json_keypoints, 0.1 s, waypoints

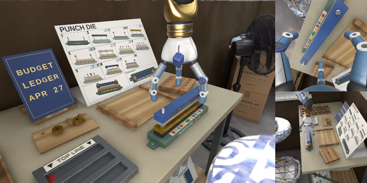R 397 -77 908, -5 -2 -100, 100 6 -5, 121, tips 0 -68 147, 60 34 147, -60 34 147. Base. Camera 158 301 1126, 65 -61 -44, -69 -72 -2
{"arm": {"points": [403.0, -74.0, 1027.9, 326.1, -80.8, 912.0, 467.0, -72.9, 904.3], "thumb": [0.0, -68.2, 146.7], "index": [59.8, 34.3, 146.7], "middle": [-59.6, 34.4, 146.7]}, "base": [0.0, 0.0, 0.000]}

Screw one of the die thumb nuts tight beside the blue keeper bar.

{"arm": {"points": [440.5, -19.2, 1034.9, 379.9, -40.7, 917.6, 492.3, -4.6, 912.5], "thumb": [0.0, -61.3, 146.6], "index": [46.1, 26.8, 146.4], "middle": [-46.0, 26.9, 146.5]}, "base": [-0.1, 0.0, 0.000]}
